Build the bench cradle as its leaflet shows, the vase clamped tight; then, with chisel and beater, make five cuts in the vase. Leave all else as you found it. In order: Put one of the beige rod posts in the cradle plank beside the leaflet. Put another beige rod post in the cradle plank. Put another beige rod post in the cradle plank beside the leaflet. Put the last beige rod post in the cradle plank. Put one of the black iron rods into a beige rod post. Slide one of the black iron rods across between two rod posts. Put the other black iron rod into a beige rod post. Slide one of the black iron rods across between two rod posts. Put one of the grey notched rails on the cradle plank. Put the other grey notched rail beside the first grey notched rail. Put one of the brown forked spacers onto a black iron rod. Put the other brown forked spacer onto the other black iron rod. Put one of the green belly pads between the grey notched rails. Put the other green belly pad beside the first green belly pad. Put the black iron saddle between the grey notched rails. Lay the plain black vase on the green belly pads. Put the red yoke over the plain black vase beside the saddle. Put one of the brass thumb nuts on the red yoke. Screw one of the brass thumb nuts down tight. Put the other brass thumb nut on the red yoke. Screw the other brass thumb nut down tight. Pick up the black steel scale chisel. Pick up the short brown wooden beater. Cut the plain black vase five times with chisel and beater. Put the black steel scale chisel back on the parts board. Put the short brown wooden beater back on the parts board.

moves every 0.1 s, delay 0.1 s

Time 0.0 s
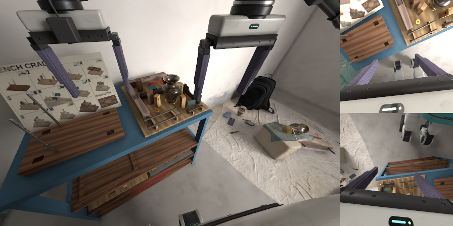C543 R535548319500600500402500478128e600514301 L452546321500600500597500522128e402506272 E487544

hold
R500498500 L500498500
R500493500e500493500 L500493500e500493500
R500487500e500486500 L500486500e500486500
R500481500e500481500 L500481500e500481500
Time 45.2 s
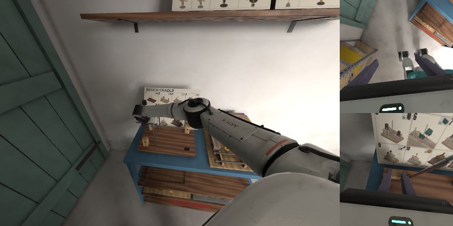C535 R469635404508583556599501486030e523554329 L420566247500600500584500554128e377518188 E467535

R502503500500500499514
R502502500500500499512
R502501500
R501501501
hold
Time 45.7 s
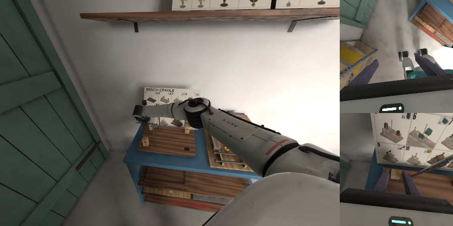C535 R469635403508583556599500486044e524554328 L420566246500600500584500554128e377518188 E467535

hold
hold
hold
R500488500
R500474500
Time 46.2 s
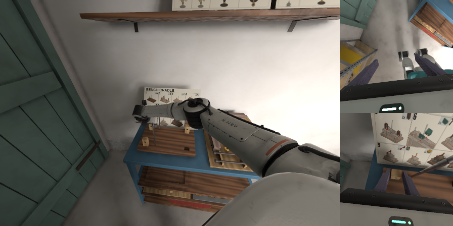C535 R469634403508583555599499486042e523554328 L420566246500600500584500554128e377518188 E467535

R500461500
R500453499
R500449500
R500448500
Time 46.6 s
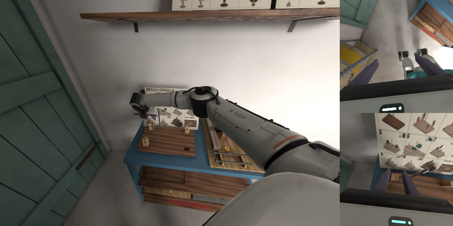C535 R469619403508583556599500486042e528545331 L420566246500600500584500554128e377518188 E467535

R500447500
R501447500
R505449499499501500500
R511451498499502500500e509473499
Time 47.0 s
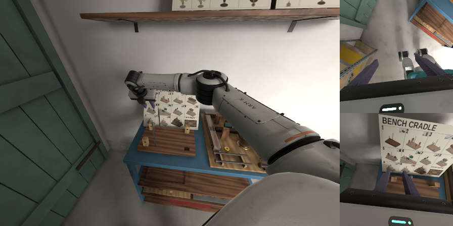C535 R469595403508583556599500486042e530533332 L420566246500600500584500554128e377518188 E467535

R525460496499504500500e522474501
R540472494498506501500e534482505
R549488493496507501500
R552499492496507501500
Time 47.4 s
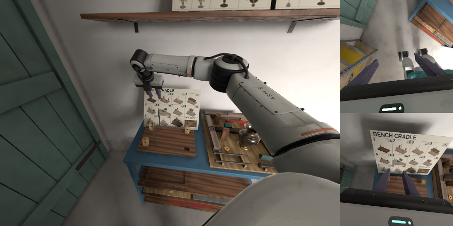C535 R482577401510584553598501479042e540523333 L420566246500600500584500554128e377518188 E467535

R553505491496508500500
R554505491496508500500
R554506491496508501500
R554507491496508501503
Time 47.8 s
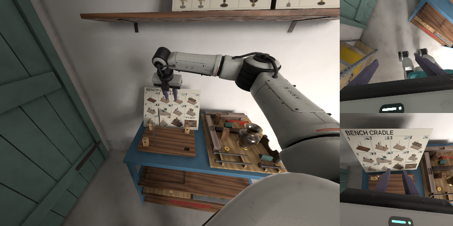C535 R506578397515587547595501469042e561523333 L420566246500600500584500554128e377518188 E467535

R553506491496508501500
R553505491496508501500
R553505491497508501500
R553505491497507501500
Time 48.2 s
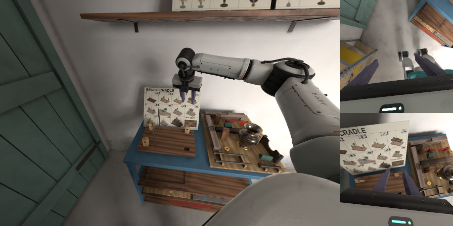C535 R527580393518589541591501459044e580526329 L420566246500600500584500554128e377518188 E467535

R553505491496507501500
R552505491496508501500
R552505491497508501500
R552505491497508501500
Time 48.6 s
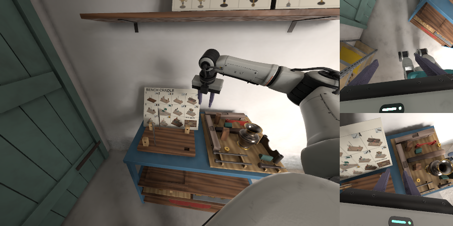C535 R553583389520592534585501447045e596531321 L420566246500600500584500554128e377518188 E467535

R552505492497508501500
R552505492497507502500
R553505491497507502500
R553504491497508502500
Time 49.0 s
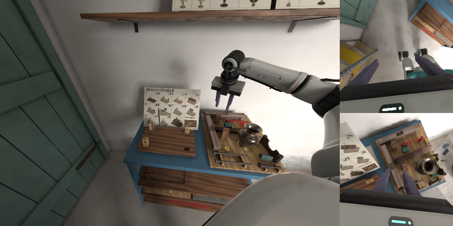C535 R577585385521594528579501438045e609536311 L420566246500600500584500554128e377518188 E467535

R552504491497508501500
R551505491497507501500
R552505491498508502500
R552505491498508502500
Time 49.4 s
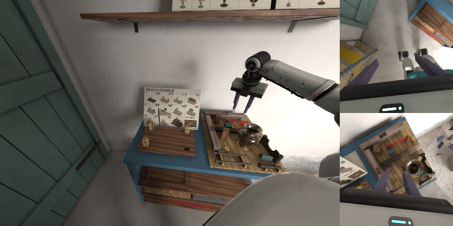C535 R600587380521596521571500429045e617540302 L420566246500600500584500554128e377518188 E467535

R552505491498507502500e507509486
R551505492498507502500e505511489
R550509492498508502500e505507491
R548515492498507502500
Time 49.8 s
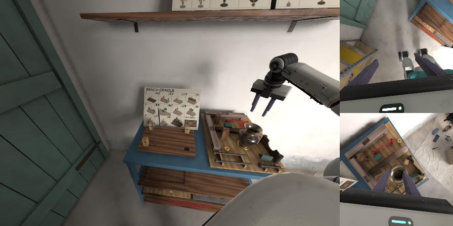C535 R623589376518597516562501422045e621544295 L420566246500600500584500554128e377518188 E467535

R541527493498506501500
R530538495499504501500
R517545498500502500500
R507546499
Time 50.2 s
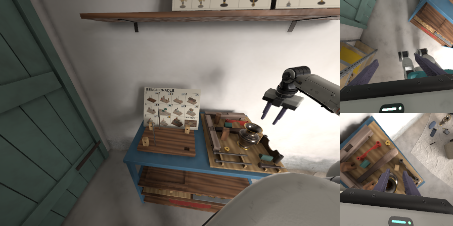C535 R639603373517598512556500417045e622545292 L420566246500600500584500554128e377518188 E467535

R502537500e500505500
R500526500
R499513500
hold
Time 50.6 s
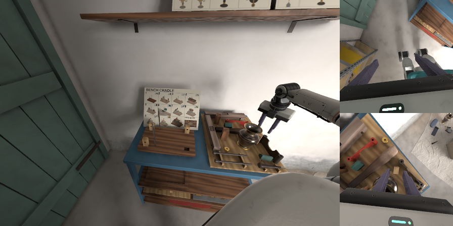C535 R640618373518598512556500417045e623547291 L420566246500600500584500554128e377518188 E467535

hold
hold
R500511501
R500522502499500500500
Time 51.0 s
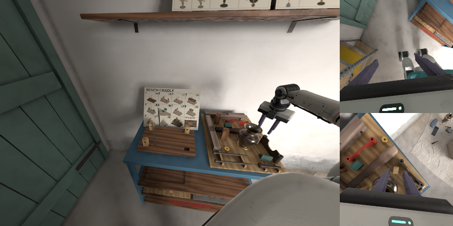C535 R640619373517598512556500417045e623547291 L420566246500600500584500554128e377518188 E467535

R501528502
R502529502
R502525502
R501520501
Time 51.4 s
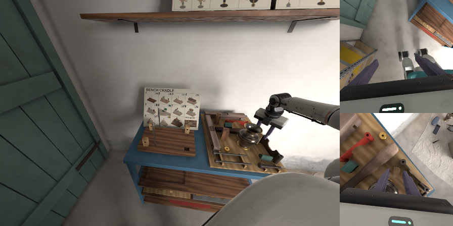C535 R641631374518598511555499417045e621545294 L420566246500600500584500554128e377518188 E467535

R501512500
hold
hold
R500500500500500501460
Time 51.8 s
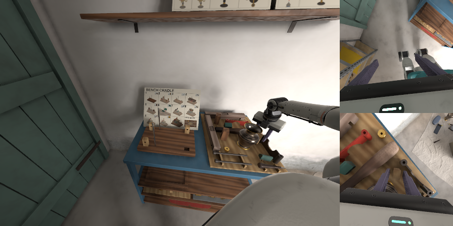C535 R641635374518598511556499417045e620544297 L420566246500600500584500554128e377518188 E467535

R500500500500500501460
R500500501500500500460
hold
R500500500
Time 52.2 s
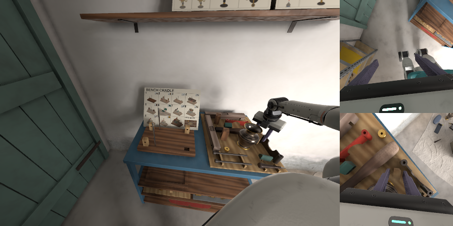C535 R641635374517598511556500417041e620544297 L420566246500600500584500554128e377518188 E467535

R500500499500500500470
hold
R500500500
hold
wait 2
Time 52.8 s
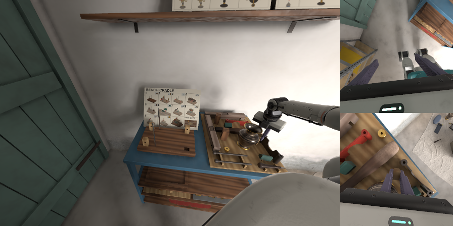C535 R641635374517598511556500417022e620544297 L420566246500600500584500554128e377518188 E467535

hold
R500488500
R500474500
R500462500
R500453500
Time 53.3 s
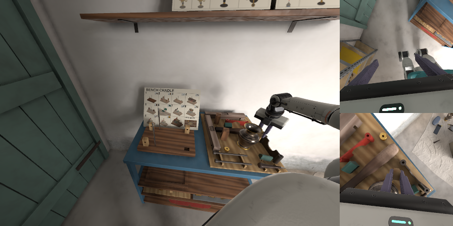C535 R641627374517598511556500417022e621545295 L420566246500600500584500554128e377518188 E467535

R500449500
R500448499
R500447500
R499447500
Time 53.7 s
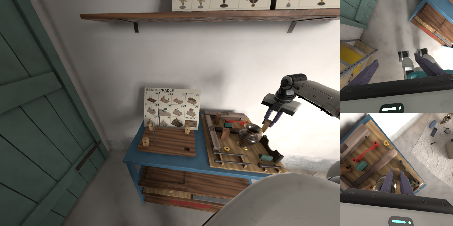C535 R641605374517598512556500417022e622544292 L420566246500600500584500554128e377518188 E467535

R496448500500498499500
R491452499500494499500
R475467498499485500500e497500504
R459486496499476500500e501506497
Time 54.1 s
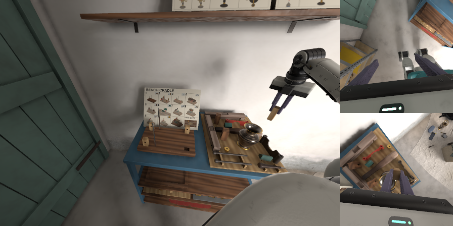C535 R638583374516598513561501421022e621542295 L420566246500600500584500554128e377518188 E467535

R452504495500471500500
R450517495500470500500
R450523494499470501500
R449523494499469501500
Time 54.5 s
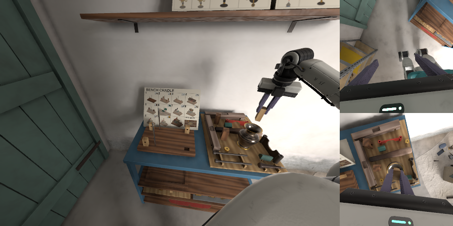C535 R617585372511598519589499454022e623545291 L420566247500600500584500554128e377518188 E467535

R448523494499469501500
R449523493499470501500e501503497
R449523493500470502500e499504501
R449523493500470502500
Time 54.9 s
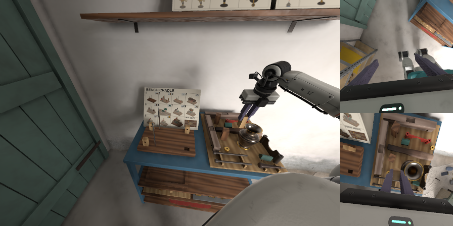C535 R595595369502598521600499499022e624546289 L420566246500600500584500554128e377518188 E467535

R449523493500470501500
R449523492499469500500
R449522492499469501500
R450522492500470501500
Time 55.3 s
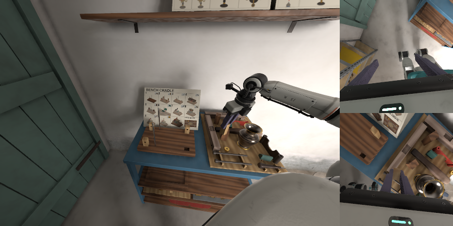C535 R572605366492598518590499544022e622545292 L420566246500600500584500554128e377518188 E467535

R450522492500471501500
R451522492500471501500
R451522491500470501500
R451521492500470501500
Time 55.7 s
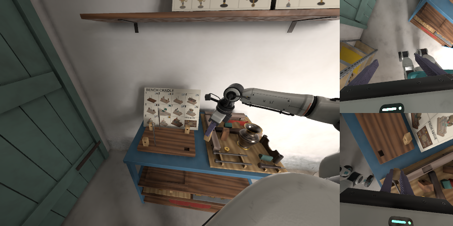C535 R553614363485598514565500576022e617541302 L420566246500600500584500554128e377518188 E467535

R453520492500471501500
R456519493500473500500e472494527
R466515494500479500500e476495522
R476510496500486501500e483497514
